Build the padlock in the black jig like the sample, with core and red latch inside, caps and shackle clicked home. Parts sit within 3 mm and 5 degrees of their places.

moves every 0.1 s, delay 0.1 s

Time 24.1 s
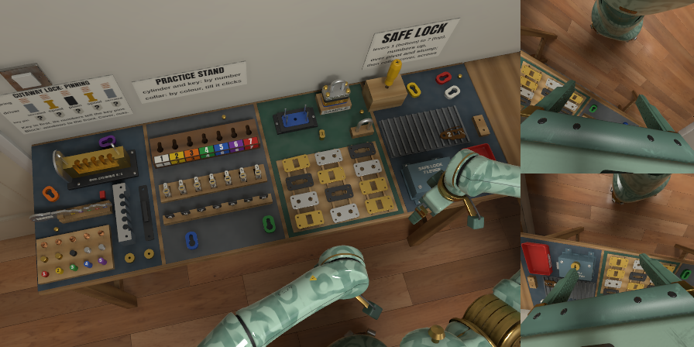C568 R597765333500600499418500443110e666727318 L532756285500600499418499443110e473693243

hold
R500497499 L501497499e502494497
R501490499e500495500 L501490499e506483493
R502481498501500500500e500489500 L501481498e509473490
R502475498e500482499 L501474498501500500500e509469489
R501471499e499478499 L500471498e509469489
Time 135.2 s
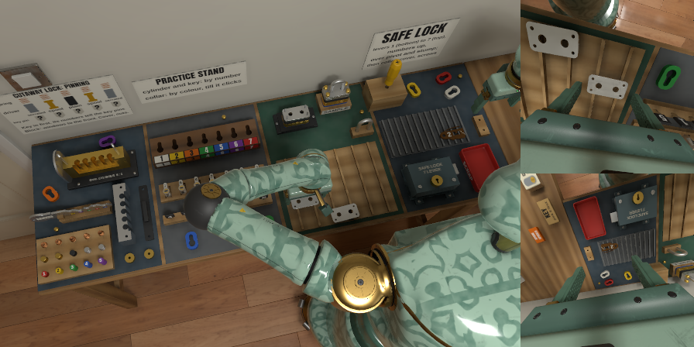C568 R639754393500600500402500479084e707707367 L528806352500600500402500480088e471718320

L500513499
L500510499
L500506499
hold
hold
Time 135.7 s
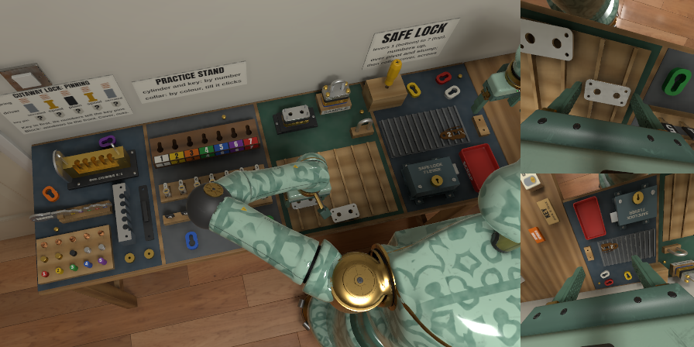C568 R639754393500600500402500479084e707707367 L528812352500600500402500480088e472721321

L500499500500500501478
hold
L500499500500500500500
hold
hold
hold
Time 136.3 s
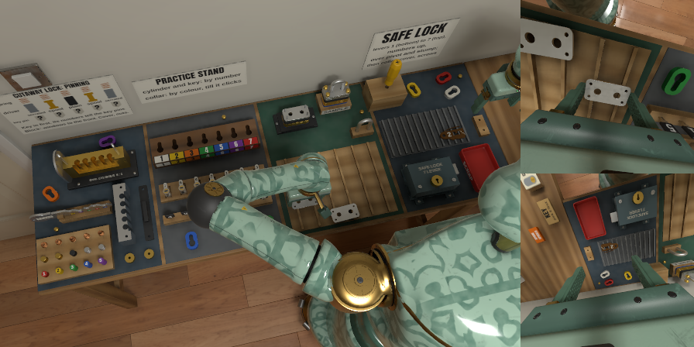C568 R639754393500600500402500479084e707707367 L528811352500600500402500480075e472721321

L500490502
L500480507
L499477522
L498480539
L497483550
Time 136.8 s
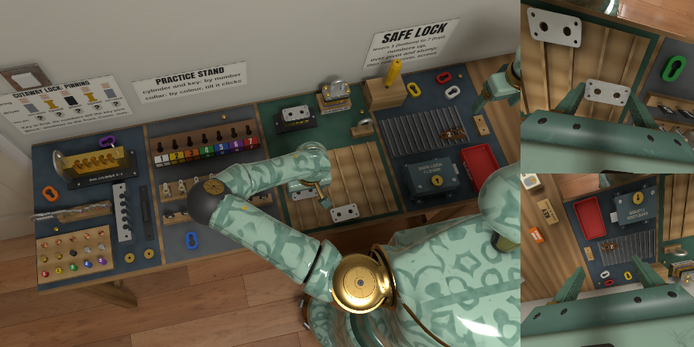C568 R639754392500600500402500479084e707707367 L527803361500600500402500480075e473716324

L496485553
L496486553
L497486553
L497486553
L496486554
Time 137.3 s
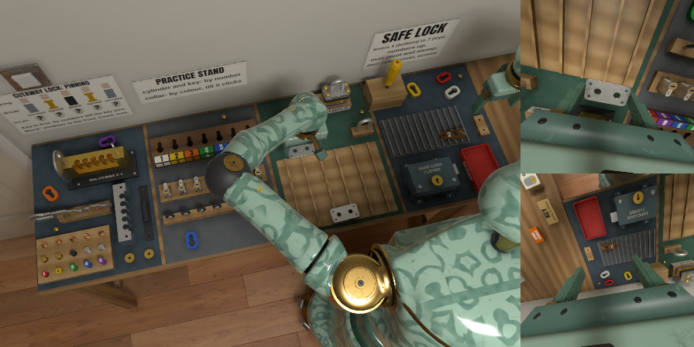C568 R639754393500600500402500479084e707707367 L525796390500600499402500480075e484714337

L496487553
L496488550
L497490541
L498493529
L498496515
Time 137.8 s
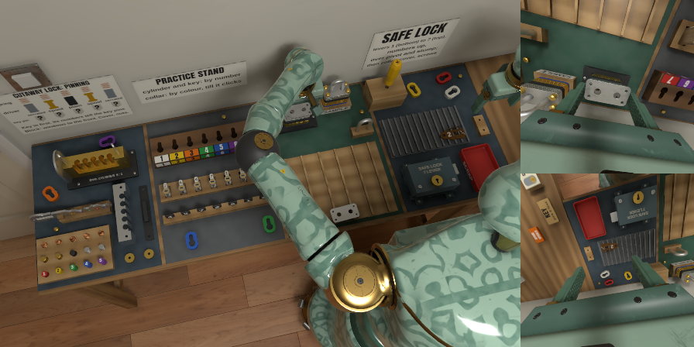C568 R639754393500600500402500479084e707707367 L524790414500600499402500480075e498716349

hold
hold
L500499499
hold
hold
hold
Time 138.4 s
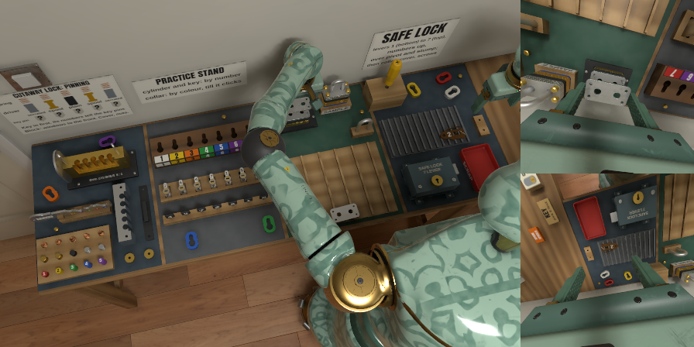C568 R639754393500600500402500479084e707707367 L524790415500600500402500480075e498716349

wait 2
L500507499501500500500
L500515499
L500516499501500499500
L500512500e502504502
L500510500
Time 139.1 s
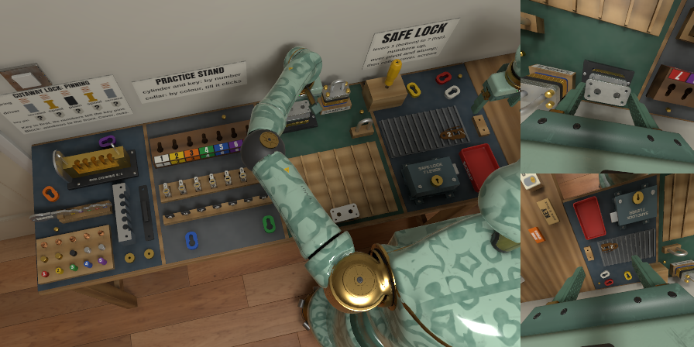C568 R639754393500600500402500479084e707707367 L524796415500600501402501480075e498720349

L500508500
L499509499
L500509499
hold
L500501500
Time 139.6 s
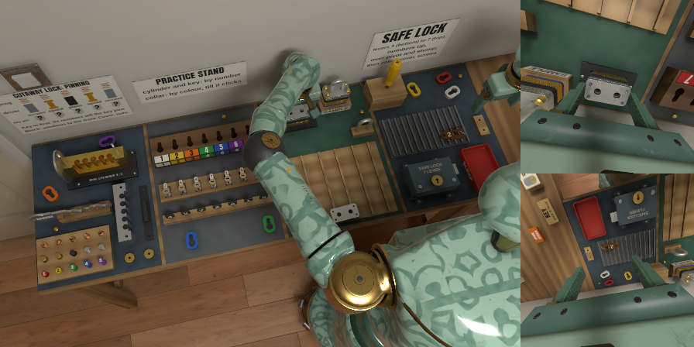C568 R639754393500600500402500479084e707707367 L524801415501600501402501480075e499722350

hold
hold
L500500499500500500510
L500500499500500500509
hold
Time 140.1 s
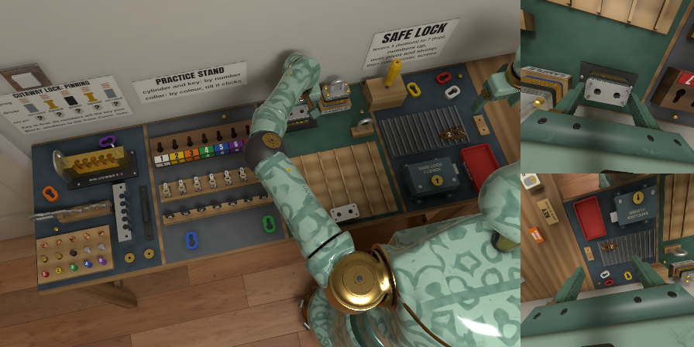C568 R639754393500600500402500479084e707707367 L524801415500600501402500480084e499722350

hold
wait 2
L502488489
L506478477
L511476464
L516482454
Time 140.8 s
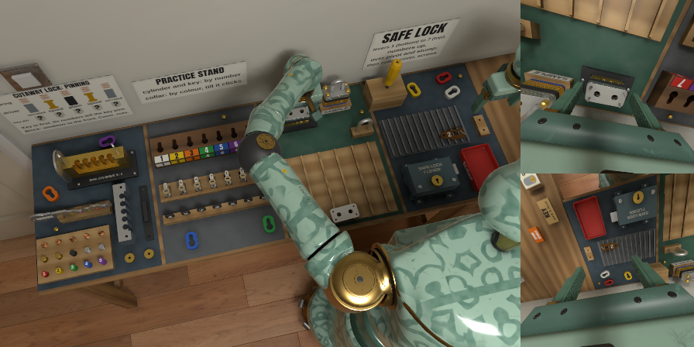C568 R639754393500600500402500479084e707707367 L525795409500600501402500480084e493716345

L520493450499499500500
L522504450499499500504
L524509450499499500500
L524510449499499500500e493494493
L525510449
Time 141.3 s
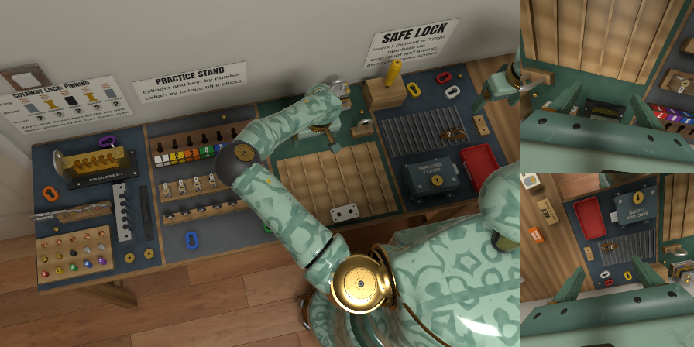C568 R639754393500600500402500479084e707707367 L536795383500600501402500479088e485711338

L524510449499498499500
L524510449
L524510449499499500500
L524510450499499500500
L522510454
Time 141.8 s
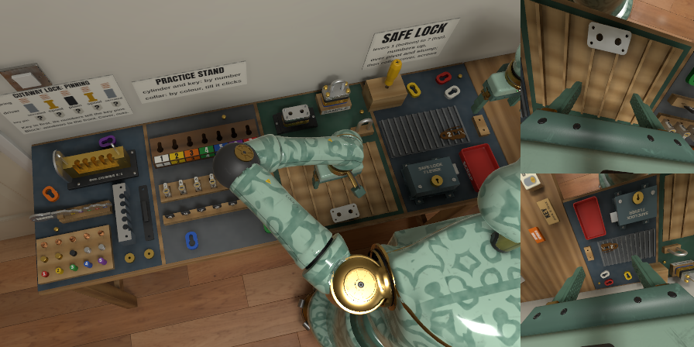C568 R639754393500600500402500479084e707707367 L547800359500600501403500477088e486711339

L517513464499499500500
L511515476
L506510488
hold
hold
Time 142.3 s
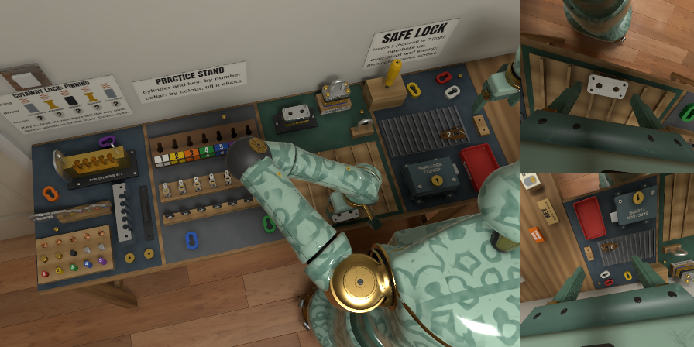C568 R639754393500600500402500479084e707707367 L555806342500600500403500475088e491717344

hold
hold
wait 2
L499506500
L498512500
L499513500
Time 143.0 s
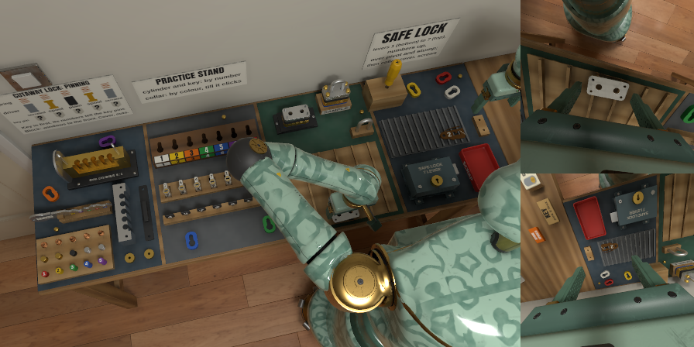C568 R639754393500600500402500479084e707707367 L555809342500600500403500475088e491719344

L500509500
L500505500
hold
hold
L500499499500500500478
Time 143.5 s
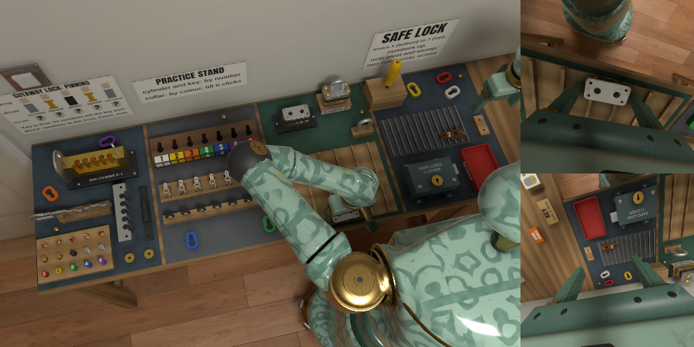C568 R639754393500600500402500479084e707707367 L555811342500600500403500475088e491721344

hold
hold
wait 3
L500491501
L498482505
L492479518
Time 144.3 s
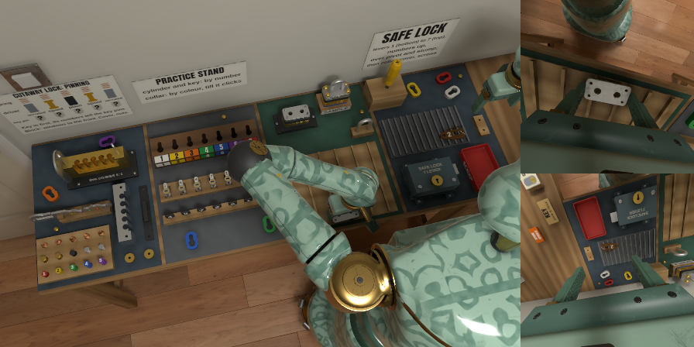C568 R639754393500600500402500479084e707707367 L555810342500600500403500475075e491720344

L486482531
L482486540500501500500
L481488545
L480490546
L480489546501501500500
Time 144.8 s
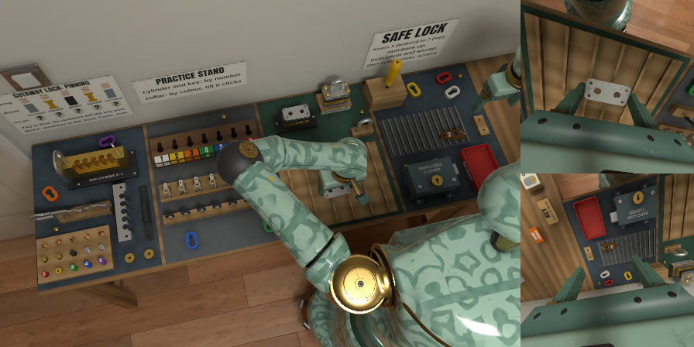C568 R639754393500600500402500479084e707707367 L546801362500600499403500476075e486711339

L480489546
L480490546501501500500
L480490545500501500500
L480490545
L480489546501501501500
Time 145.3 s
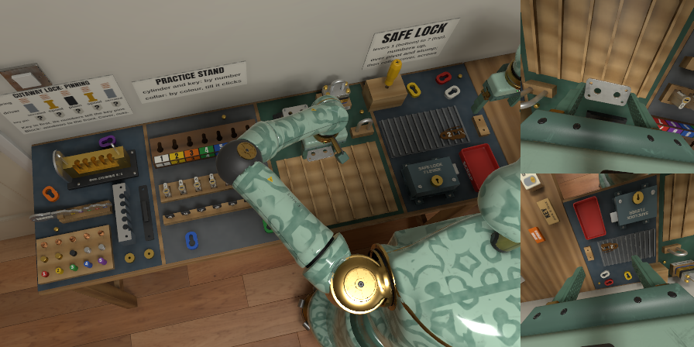C568 R639754393500600500402500479084e707707367 L536796387501600499402500478075e488711341

L480490546
L480491544501501500500
L482491541501501500500
L485492533
L489494524501501501500
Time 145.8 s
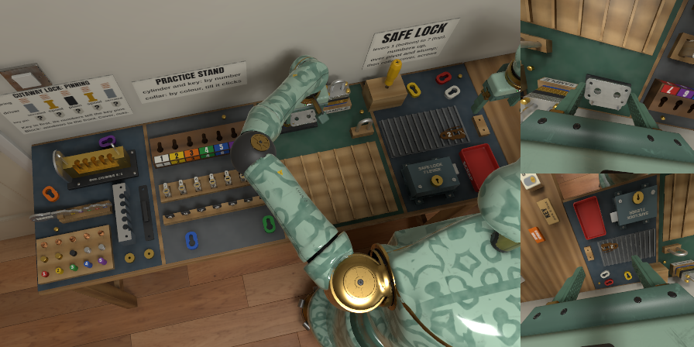C568 R639754393500600500402500479084e707707367 L525791410501600500402501480075e496715348

L495497512
hold
hold
L500499499
hold
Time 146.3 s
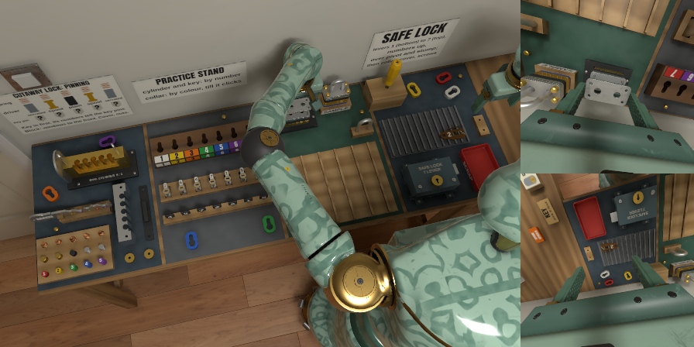C568 R639754393500600500402500479084e707707367 L523790415500600500402500480075e498716349

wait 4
L500508501
L500517501501500499500
L500518500
L499513500
L500510500
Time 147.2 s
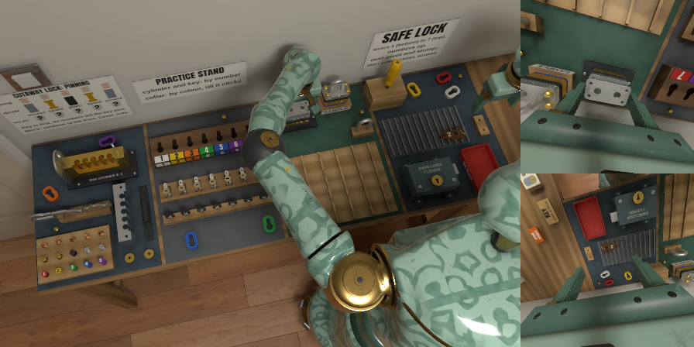C568 R639754393500600500402500479084e707707367 L523796415501600501402501480075e499720349

L500510499
L500506499
hold
hold
L500500500500500500510
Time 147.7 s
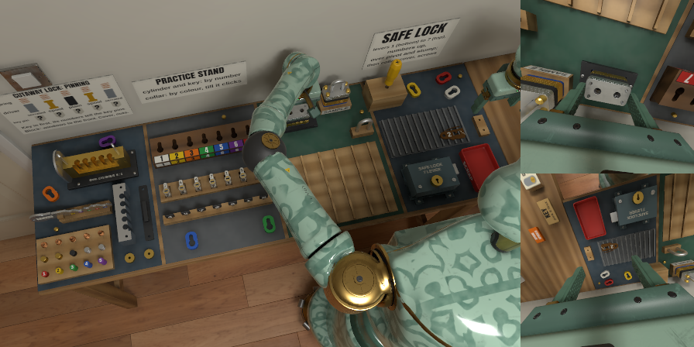C568 R639754393500600500402500479084e707707367 L523800415501600501402501480075e499722350

L500500500500500500509
hold
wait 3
R503508512501500500500 L502492488
R506518525502500500500 L504483477e482480488
R508525534502500500500 L504474469
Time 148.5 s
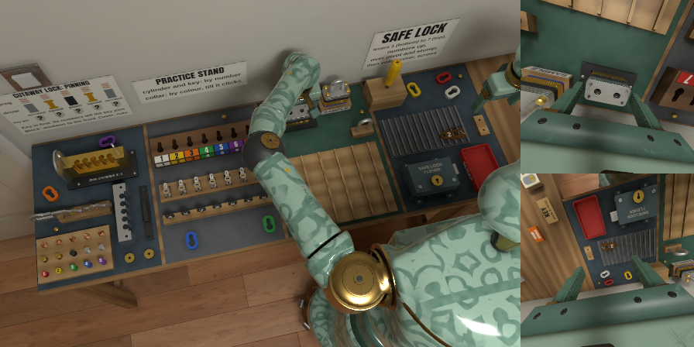C568 R640756396500600501402500479084e706710368 L524798412501600501402501480084e495718347

R509528540503500501460 L504468464
R510530544504500501460 L502465462499500500500
R510531544504500500460 L500464464
R510531544504500500467 L499463464
R510531544504500501500 L499463464
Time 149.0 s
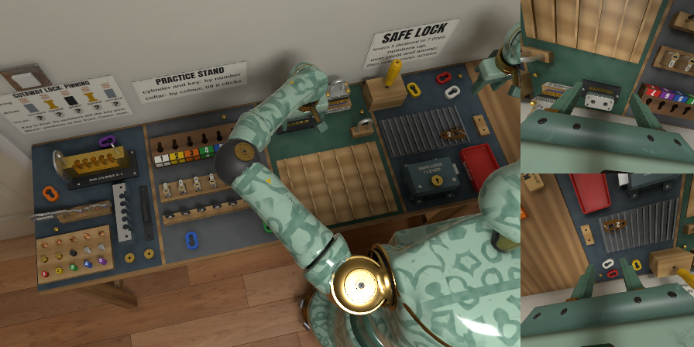C568 R644772418499600505402500479029e702721372 L525781394501600502402501480084e483704334

R510530544504500501500 L499463464
R510530544504500501500 L499463464498499500500
R510531544504500500500 L499464465
R509533542504500500500 L499467467
R508538535504500500500 L499473473
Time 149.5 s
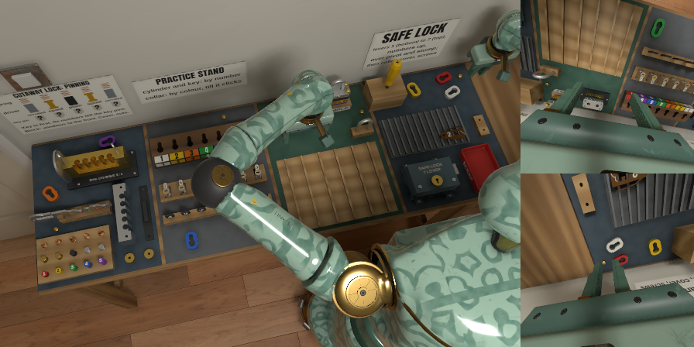C568 R649789442498599510402500480019e690731377 L524761376501600501402501479084e476694320

R506540527 L499480480
R504537516 L500488489
R502529507502500500500
R501516503
R500505501
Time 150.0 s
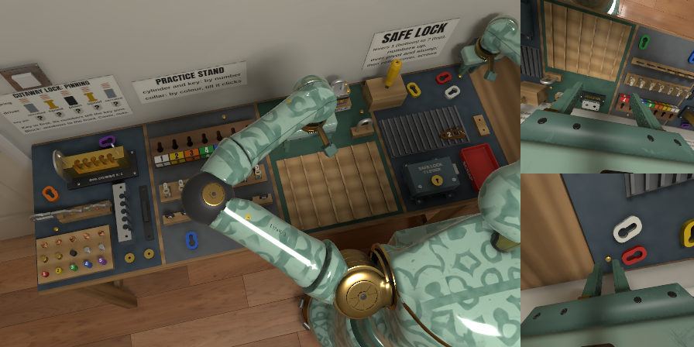C568 R652807452498599513402500480019e681739379 L524754369501600500402501479084e474691316

hold
hold
hold
hold
hold
R499505501
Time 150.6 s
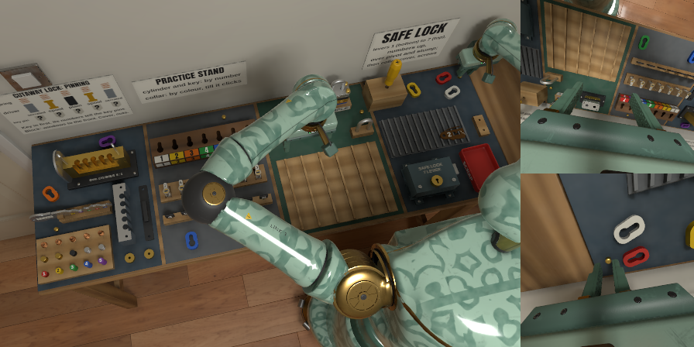C568 R651808452498599514402500480019e681739379 L524754369501600500402501479084e474691316

R498512502
R498514502
R499510501
R500505500
hold
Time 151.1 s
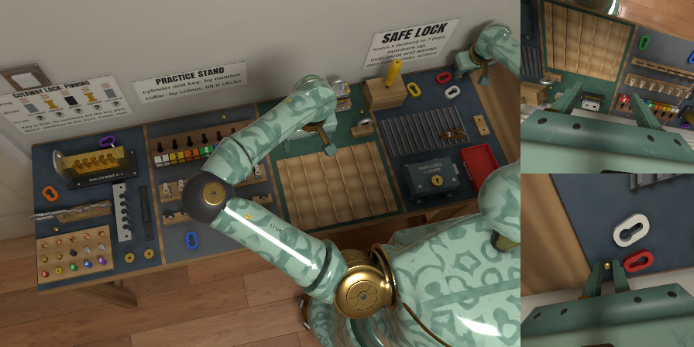C568 R651813453497599514402500480019e677742379 L524754369501600500402501479084e474691316

hold
R500500499500500501481
hold
hold
R500499500
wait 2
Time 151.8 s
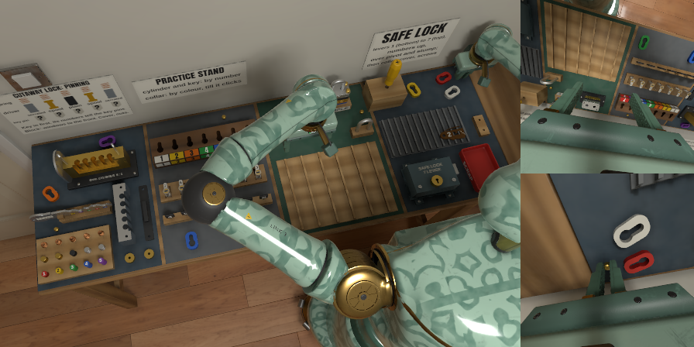C568 R651813453497599514402499480011e678742379 L524754369501600500402501479084e474691316

hold
R500485500
R499470499
R494459496
R487456493
R475464487500501500500e507481502
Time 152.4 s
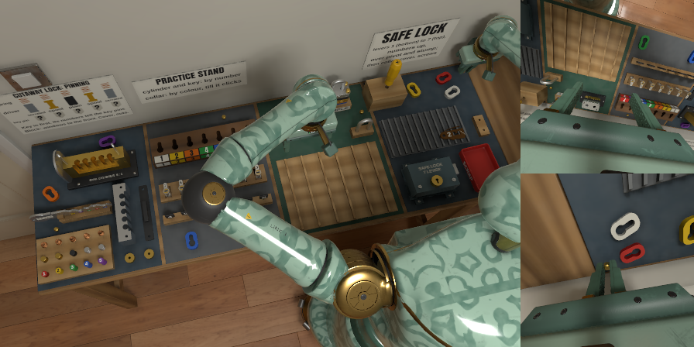C568 R649800452497599514402500480011e683735379 L524754369501600500402501479084e474691316

R464475481
R458483477
R455486476
R455488476500499500500
R454488476
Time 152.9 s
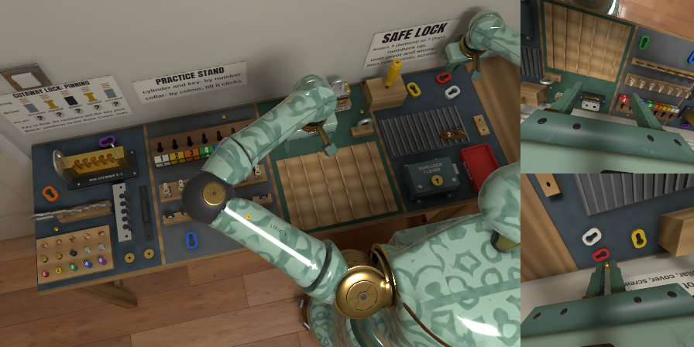C568 R629789441497599514402500480011e680730381 L524754369501600500402501479084e474691316

R455488476
R455488476
R455488476
R455487476
R456487476
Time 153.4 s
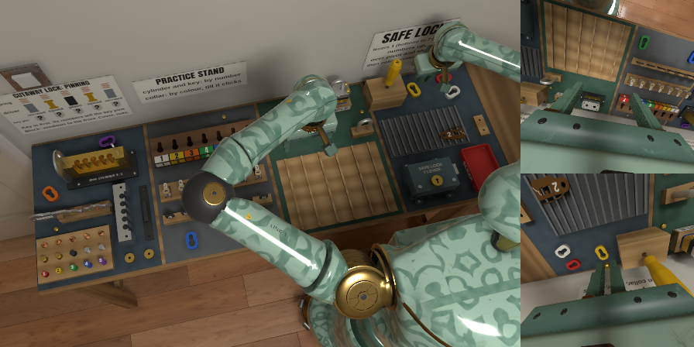C568 R605782428497599514402500480011e668726384 L524754369500600500402500479084e474691316

R456488476
R457492477
R460497479
R473508485
R487516493
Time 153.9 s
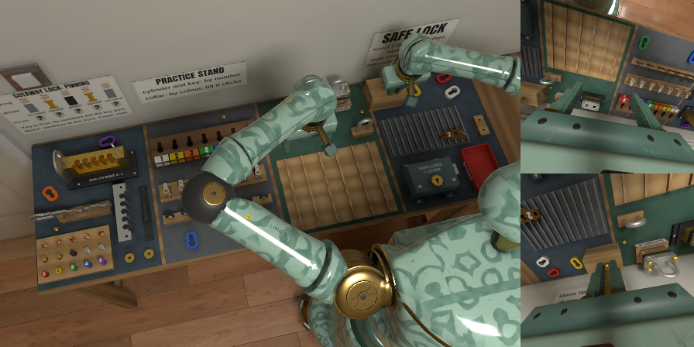C568 R583779416498599513402500480011e652724385 L524754369501600500402501479084e474691316

R496513498
R499505499
R500500499
hold
hold
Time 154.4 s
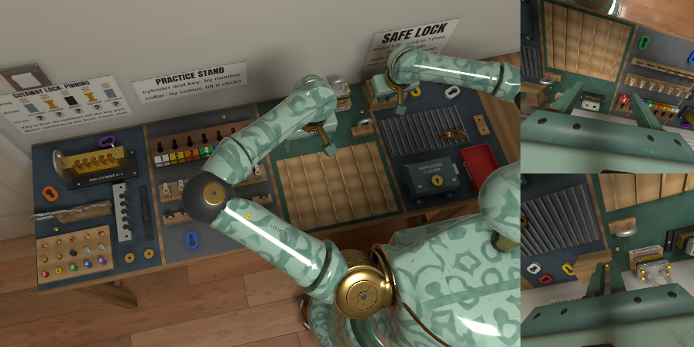C568 R581783415497599513402500480011e651726385 L524754369501600500402501479084e474691316

B501505500
B502514500
B503525500
L497501499500500500500 B504535500
B505543500
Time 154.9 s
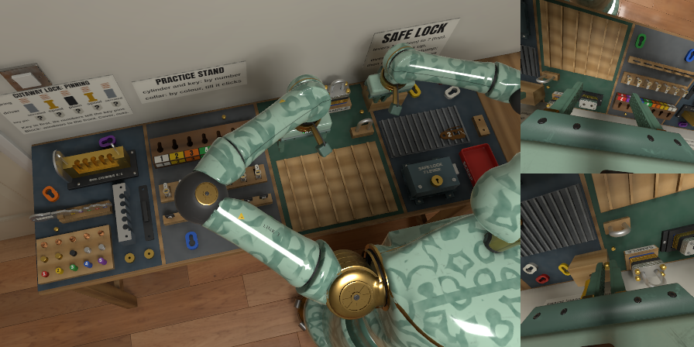C568 R574783415497599513402500480011e642726384 L517754368500600500402500479084e465691315

B506550500
B507554500
B508558500
B508559500
B507559500
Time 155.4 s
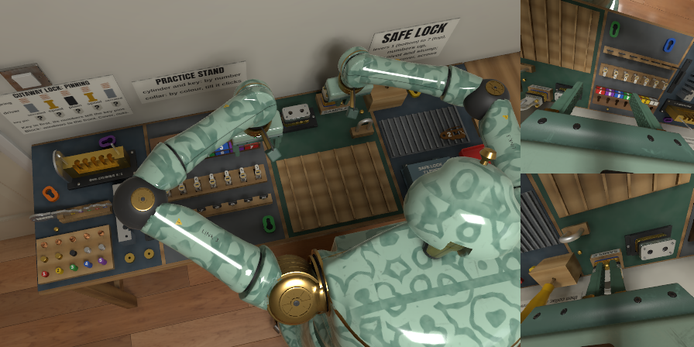C568 R545783412497599513402500480011e612726382 L488755366500600500402500479084e435691313

B507555500
B506550500
B506545500
B505537500
B503528500
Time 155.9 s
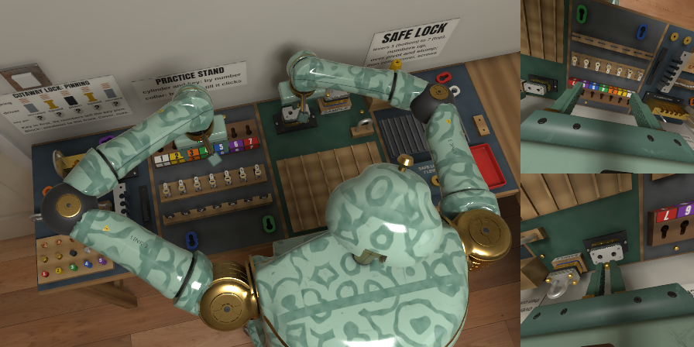C568 R517783410497599513402500480011e586726380 L461755364500600500402500479084e409691311

B502517501
L503498499
hold
hold
hold
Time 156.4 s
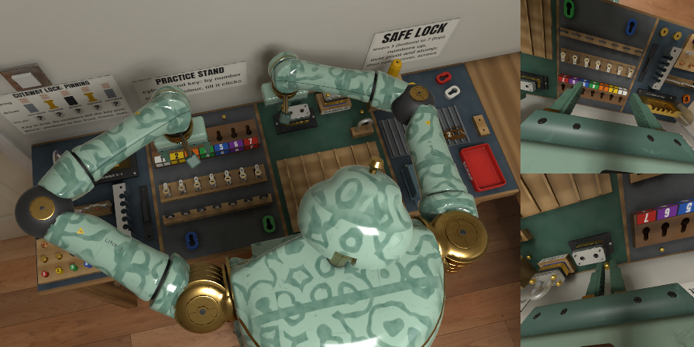C568 R511783410497599513402500479011e582726379 L455754364500600500402500479084e405691311

hold
hold
hold
hold
hold
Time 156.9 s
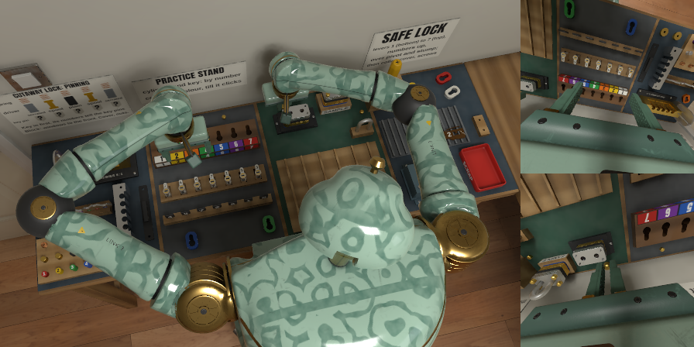C568 R511783410497599513402500479011e582726379 L455754364500600500402500479084e405691310

R503508505
R506516511
R507517513
R505513511
R503508506
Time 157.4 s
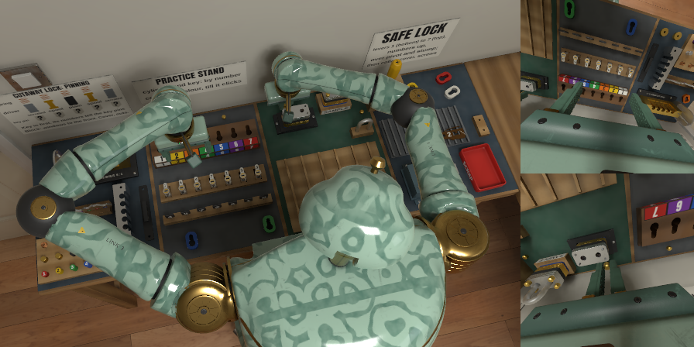C568 R513789414497599513402500479011e582730379 L455754364500600500402500479084e405691311

hold
hold
hold
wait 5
R500506500
R499511501501501500500
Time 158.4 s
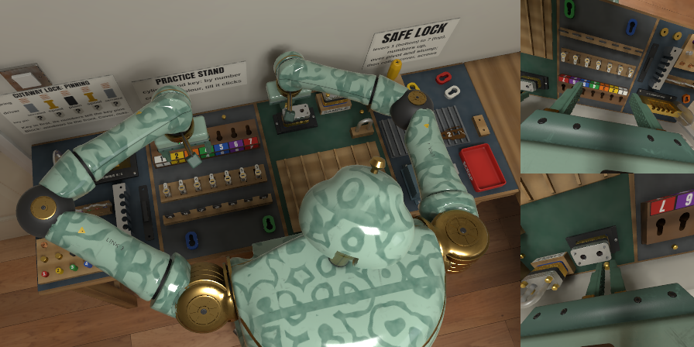C568 R514791415497599513402500479011e582731379 L455754363500600500402500479084e405691310

R499512500
R500508499
R500506499
R500504500
R500502500
